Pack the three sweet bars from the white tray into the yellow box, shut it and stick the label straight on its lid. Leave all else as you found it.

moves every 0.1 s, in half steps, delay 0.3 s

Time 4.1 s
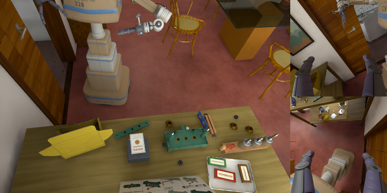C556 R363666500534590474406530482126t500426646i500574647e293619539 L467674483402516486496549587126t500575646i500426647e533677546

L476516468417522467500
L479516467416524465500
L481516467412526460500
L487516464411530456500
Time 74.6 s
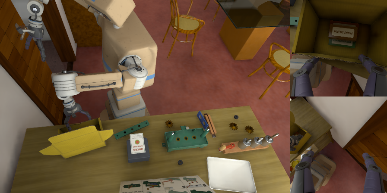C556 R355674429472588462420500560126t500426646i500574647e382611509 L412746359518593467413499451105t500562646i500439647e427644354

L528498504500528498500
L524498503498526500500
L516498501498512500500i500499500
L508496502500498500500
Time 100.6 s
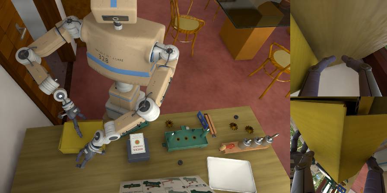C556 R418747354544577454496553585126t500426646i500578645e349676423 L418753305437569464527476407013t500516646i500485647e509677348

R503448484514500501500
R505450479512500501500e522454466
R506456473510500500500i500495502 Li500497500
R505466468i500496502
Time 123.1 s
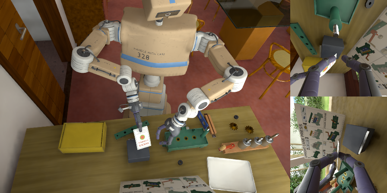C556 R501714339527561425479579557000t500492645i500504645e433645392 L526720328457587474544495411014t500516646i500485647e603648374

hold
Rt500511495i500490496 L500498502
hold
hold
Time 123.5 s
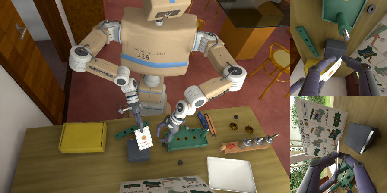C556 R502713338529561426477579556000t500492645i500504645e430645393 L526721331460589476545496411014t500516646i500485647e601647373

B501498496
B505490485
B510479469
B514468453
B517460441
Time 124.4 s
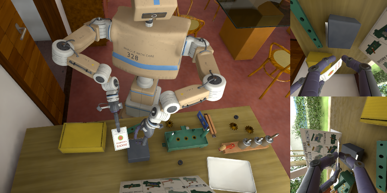C556 R467714338518561423486579559000t500492645i500504646e409645402 L490721327457589483530496405014t500516646i500485647e575647360

B514468452
B510478467
B505489483
hold
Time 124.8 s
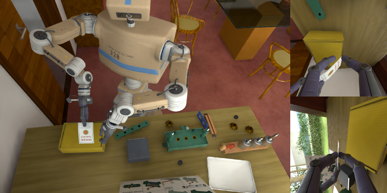C556 R426714346503561421497579561000t500492645i500504646e380645420 L446721331455589491512496401014t500516646i500485647e535647346

hold
hold
hold
hold
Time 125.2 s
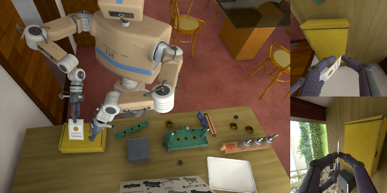C556 R417713349499561421500579561000t500492645i500504646e372645427 L437721333454589493507496400014t500516646i500485647e522647344

hold
hold
R504506501500498500500
R507518497500496500500
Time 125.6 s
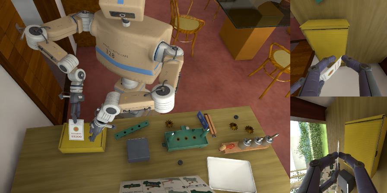C556 R417713349499561421500579561000t500492645i500504646e372645427 L437721333454589493507496400014t500516646i500485647e522647344

R507526497500496500500
R507528497500494500500
R507526495500494500500
R507524497500496500500
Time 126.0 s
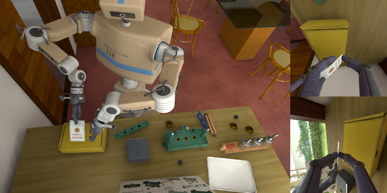C556 R418715348500561421499579561000t500492645i500504646e372647427 L437721333454589493507496400014t500516646i500485647e522647344

R504518501
R501514504
R501512504
R501514504
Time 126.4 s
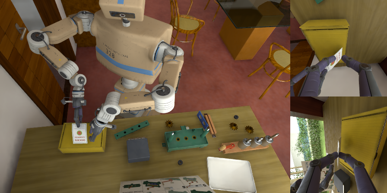C556 R419722347503561421497579561000t500492645i500504646e372651426 L437721333454589493507496400014t500516646i500485647e522647344

R500516508
R501516513 L500498502
R501516515 L491504504
R499520516 L478512505500502498500
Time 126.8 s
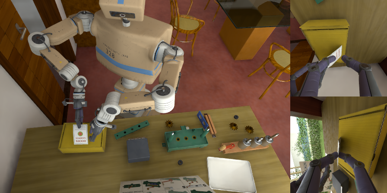C556 R419726347503561421497579561000t500492645i500504646e371654426 L437721333454589493507496400014t500516646i500485647e522647344

R498526518 L464522506501502496500
R498528518 L456530507503502497500
R500526516 L451534508503502497500
R501520513 L454534506
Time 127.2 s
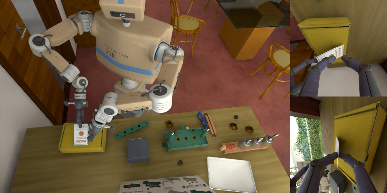C556 R419731350503561421497579561000t500492645i500504646e371657427 L434723333455589494506496400014t500516646i500485647e519648345

R502512509 L464536504500500498500
L477536503
L485534503
R502496500 L492532500
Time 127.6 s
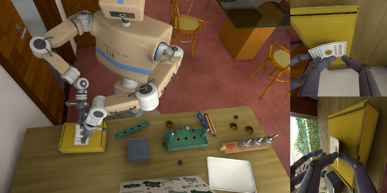C556 R419736353503561421497579561000t500492645i500504646e370661428 L424731334457590496505498400014t500516646i500485647e507652349

L498522502
L502516502
hold
L503504503i500498501
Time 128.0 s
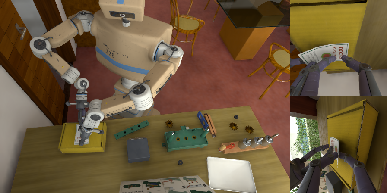C556 R419737353503561421497579561000t500492645i500504646e370662428 L420739334458591496505498400014t500516646i500485647e501658352

L503504503
Li500497501
hold
hold
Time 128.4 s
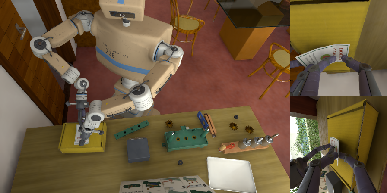C556 R419736353503561421497579561000t500492645i500504646e370662428 L420740334457590496505498400011t500515646i500487646e500659353

Lt500501501i500496502
R502496500
hold
Lt500502501i500496502
Li500495502
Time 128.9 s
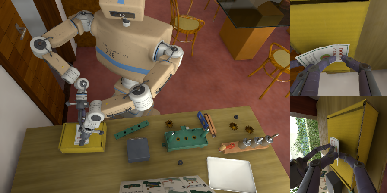C556 R419737353503561421497579561000t500492645i500504646e370662428 L420740334457590496505498400011t500515646i500486646e500659353

hold
Rt500506497i500495498
Rt500499500i500499500 Li500494502
Rt500498500i500502500 Lt500503501
Rt500496500i500504500
Rt500494500i500509500
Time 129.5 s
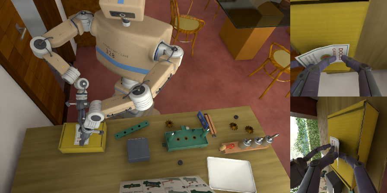C556 R419736353503561421497579561000t500492645i500505646e370662428 L420740334457590496505498400011t500515646i500486646e500659353

Rt500496500i500510500 Li500493502
Ri500509500
Rt500499500i500507500
Lt500504501
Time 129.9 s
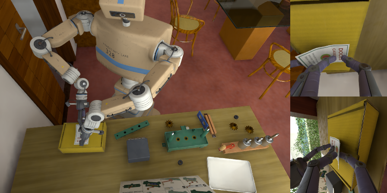C556 R419736352503561421497579561004t500488645i500509646e370662428 L420740334457590496505498400011t500515646i500486646e500659353

Ri500502500 Li500492503
hold
Ri500499500
Ri500498500 Lt500504502
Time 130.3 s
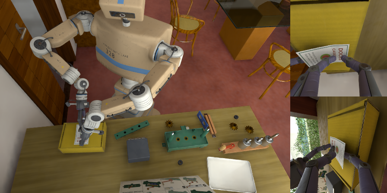C556 R419736352503561421497579561016t500485645i500518646e370662427 L420740334457590496505498400012t500515646i500486646e500659353

Ri500497500
Ri500497500 Li500491503
hold
Ri500498500
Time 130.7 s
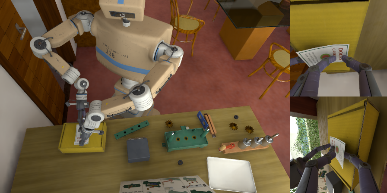C556 R419736352503561421497579561016t500485645i500518647e370662427 L420740334457590496505498400013t500516646i500486646e500659353

Ri500498500
Li500491503
R501498506
R500498510
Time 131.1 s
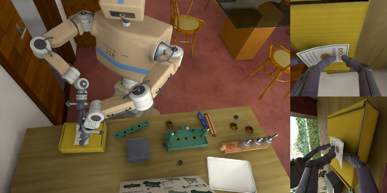C556 R419736353503561421497579561013t500485645i500515647e370662428 L420740334457590496505498400013t500516646i500486646e500659353

R501498513
R500498516
R500498518 Lt500503501i500491503
R500496518i500499499
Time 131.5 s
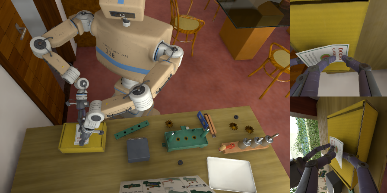C556 R419736353503561421497579561012t500485645i500514647e370662428 L420740334457590496505498400013t500516646i500486646e500659353

R500496516
R500496516i500499498 Li500496501
R502498502 L502496502500500500500t500502500i500498501
R501498496i500500499 Lt500500499i500500501
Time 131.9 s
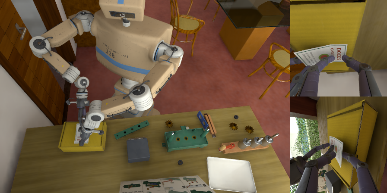C556 R419736355503561421497579561012t500485645i500514648e369662429 L420739334457590496505498400018t500517647i500482647e500659353

Ri500501501 L502498502t500498499i500501500
Li500505499
Li500505499
Lt500499500i500506498
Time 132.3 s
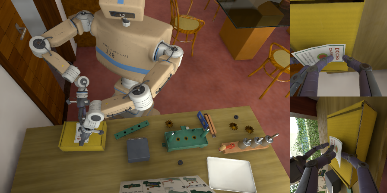C556 R419736356503561421497579561011t500485645i500513646e368662429 L420739334457590497505499400022t500518647i500479649e500659353

Li500506498
hold
Li500501500
R501496504 L503498503
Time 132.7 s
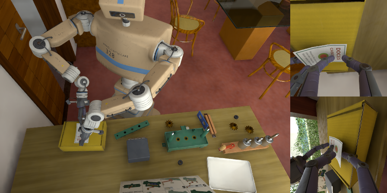C556 R419736356503561421497579561012t500485645i500514647e368662429 L420739334457590496505499400016t500516646i500483648e500659353

R501496506 L503502503i500499500
R500498510
R501498515
R501498515
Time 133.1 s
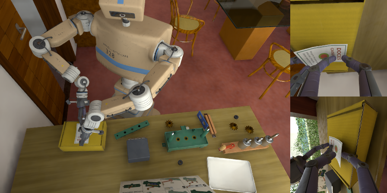C556 R419736356503561421497579561012t500485645i500514647e368662429 L420740334457590496505498400013t500515646i500486647e500659353

R501498513
R502498511
Lt500501501
hold
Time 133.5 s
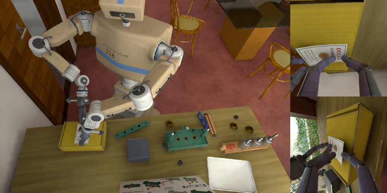C556 R418736358503561421497579561012t500485645i500514647e367662430 L420740334457590496505498400013t500515646i500485646e500659352

hold
R501494513t500489501i500511500
R500490527t500481501i500519500 L503500505
R495478540t500484500 L507494514500502500500
R489464549 L511488523500504498500t500502500
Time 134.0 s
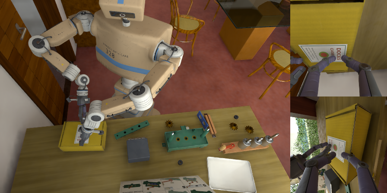C556 R418737359503561421497579561012t500485645i500514647e367662430 L420740334457590496505498400013t500515646i500485646e500659352

R482442545 L509482533t500501500
R475426538e480432526 L506484540t500500499
R475426531502500500500e487424524 L502494546500500500500t500499500
R480434526e492432525 L501504541
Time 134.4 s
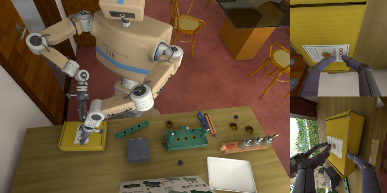C556 R417734365503561421497579561046t500468646i500531647e363660434 L421739335457590496504498400014t500516647i500485646e502658352

R486450519e495450521 L501514531
R489466512e496466518 L502516517
R495482505e500478508 L503510507
hold
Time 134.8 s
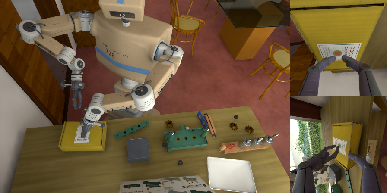C556 R412718374504561421497579561049t500467646i500533647e360646440 L421738344458591496504498400014t500516646i500485646e503657351

R504496501 L503494505
L502488511
L502486521
L502492529
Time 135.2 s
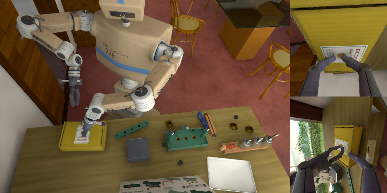C556 R410714375504562421497579562049t500467646i500533647e359640442 L421740346458591496504498400013t500515646i500485646e503659351

L503504525
L503512515
L502510509
hold
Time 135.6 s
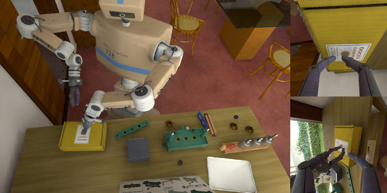C556 R410714375504562421497579562049t500467646i500533647e360640441 L421738350458591497504498400014t500516646i500485646e503658351

hold
hold
hold
R504496501
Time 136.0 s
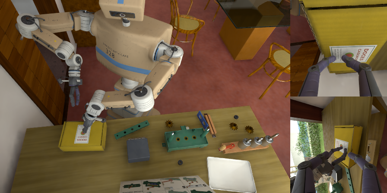C556 R410714375504562421497579562049t500467646i500533647e360640441 L421740352458591496504498400014t500516646i500485646e502659351

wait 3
L503490503t500513499i500488500
L505474503t500521499i500482500
L510450502t500518499
L520432502t500507500
L530422503
L538416502
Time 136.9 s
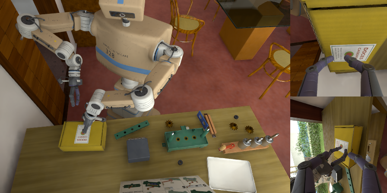C556 R410714375504562421497579562049t500467646i500533647e360640441 L421738352458591497503498400034t500527646i500477647e503658351

L538422502
L536430502e530456494
L526448504e521464498
L518464502
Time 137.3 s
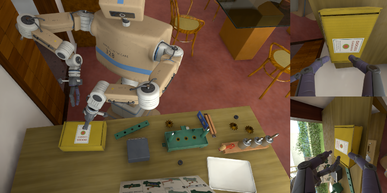C556 R410714375504562421497579562049t500467646i500533647e360640441 L425725352458590496504498400050t500534646i500468647e509649348

L510482502
L506492501
hold
hold
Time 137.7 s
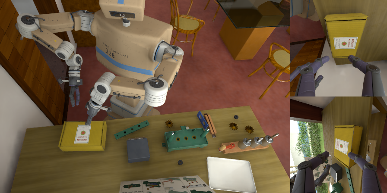C556 R410714375504562421497579562049t500467646i500533647e360640441 L432711352458590496504498400050t500534646i500467646e514641347

hold
hold
hold
hold
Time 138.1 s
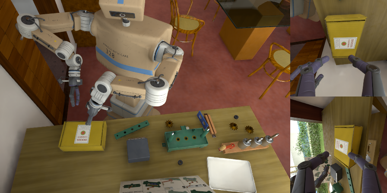C556 R410714375504562421497579562049t500467646i500533647e360640441 L432711352458591497504498400050t500534646i500467646e515641347

hold
hold
hold
hold
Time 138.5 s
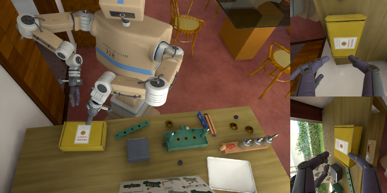C556 R410714375504562421497579562049t500467646i500533647e360640441 L432711352458591497504498400050t500534646i500467646e515641347

done
